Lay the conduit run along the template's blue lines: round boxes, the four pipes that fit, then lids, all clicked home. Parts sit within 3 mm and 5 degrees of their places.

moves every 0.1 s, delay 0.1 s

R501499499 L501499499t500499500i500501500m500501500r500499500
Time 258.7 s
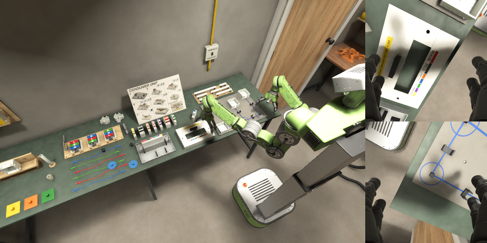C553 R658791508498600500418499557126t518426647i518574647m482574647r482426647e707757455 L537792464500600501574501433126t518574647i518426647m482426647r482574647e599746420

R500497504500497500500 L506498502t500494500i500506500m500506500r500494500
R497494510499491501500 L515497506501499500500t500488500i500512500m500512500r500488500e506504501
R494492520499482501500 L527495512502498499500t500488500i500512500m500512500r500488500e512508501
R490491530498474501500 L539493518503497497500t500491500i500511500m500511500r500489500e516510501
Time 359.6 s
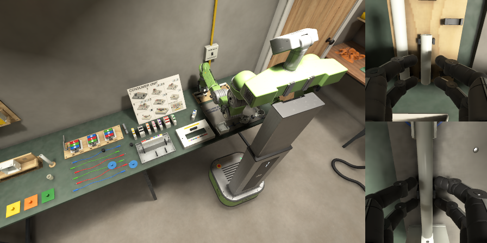C553 R643817539500600500409500459025t518480647i518520647m482520647r482479646e673763468 L537809566499600499540500408024t519520647i518480647m482480646r482520646e561748492

hold
R500500499t500503500i500497500m500497500r500502500
Rt500505500i500495500m500495500r500505500
Ri500495500
Rt500505500i500495500m500495500r500505500
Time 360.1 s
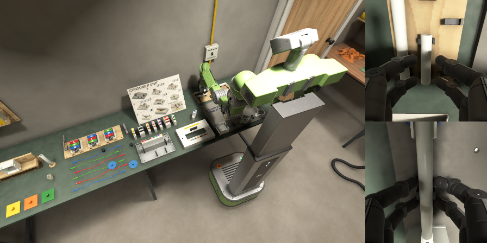C553 R643817539500600500409500459021t518482647i518518647m482518647r482481646e673763468 L537809565499600499540500408024t519520647i518480647m482480646r482520646e561748492

Rt500499500i500499500m500495500r500502500
Rt500503498i500495498m500495498r500504498
Rt500504498i500494498r500505498
R501499499i500495498
R501497499
R501495499
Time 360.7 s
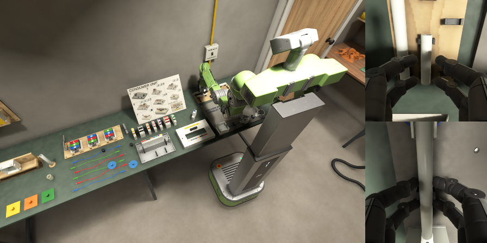C553 R643817539500600500409500459016t518484646i518516647m482516647r482484646e673763468 L537809566499600499540500408024t519520647i518480647m482480646r482520646e561748492

R500494499t500503499i500495498
R500492499m500495498
R500492499
hold
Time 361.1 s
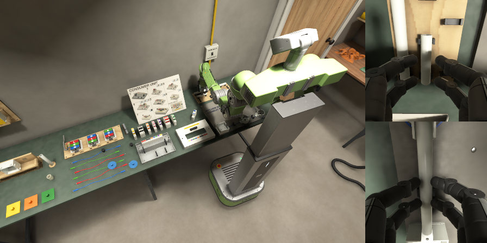C553 R643815539500600500409500459011t518486646i518513645m482513645r482486646e673762468 L537809565499600499540500408024t519520647i518480647m482480646r482520646e561748492

R501499499t500501500i500498500m500498500
Rt500501500r500501500
Rt500502502i500500502m500500502r500501502
Rt500501500i500499500m500499500r500501500
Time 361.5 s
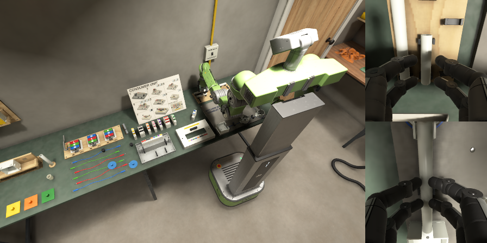C553 R643814539500600500409500459008t518487645i518511645m482511645r482488645e673762468 L537809566499600499540500408024t519520647i518480647m482480646r482520646e561748492

Ri500498499r500502499
R500500499t500501500i500501500m500500501r500500501 L501501499
Rt500500501i500501501r500499501 L500506499501499500500
L500507499
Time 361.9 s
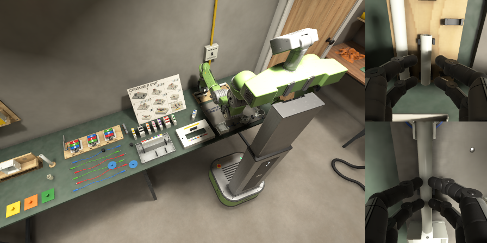C553 R643814539500600500409500459006t518488646i518511645m482511646r482489646e673762468 L538810566499600500540500409024t519520647i518480647m482480646r482520646e561748492

hold
hold
L500506499
L500514499
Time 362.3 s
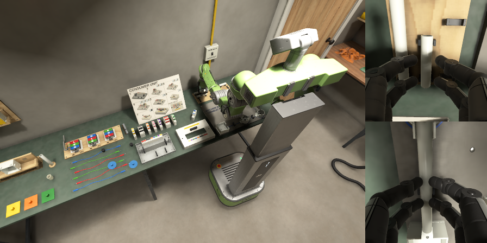C553 R643814539500600500409500459008t518488647i518512646m482511647r482488646e673762468 L537811566499600500541501409024t519520647i518480647m482480646r482520646e561749492

L500517498
L500514499t500497500i500503500m500502500r500498500
L500510499t500495500i500505500m500505500r500495500
L501505499i500505500
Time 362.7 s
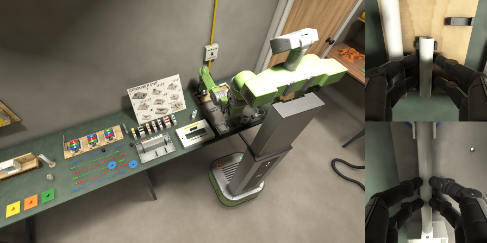C553 R643814539500600500409500459008t518488647i518512646m482511647r482488646e673762468 L537818565499600500541500409022t519519647i518481647m482480646r482520646e561751492

Lt500496500i500504500m500505500r500495500
Lt500497499i500504499m500503499r500497499
Lt500493497i500511495m500509496r500491496
Rm500501500 Lt500490495i500517492m500515493r500485493
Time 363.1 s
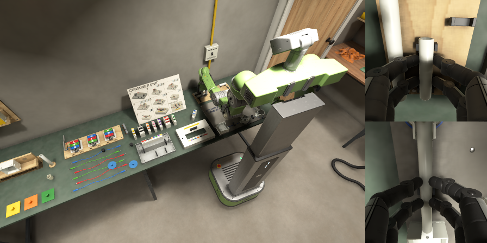C553 R643814539500600500409500459008t518488647i518512646m482511647r482488646e673762468 L537819565499600500541501409017t519516647i518483647m482483647r482516647e561752492

hold
Lt500490496i500515494
Lm500513495
R500499499t500497500i500503500m500503500r500497500 L500498499
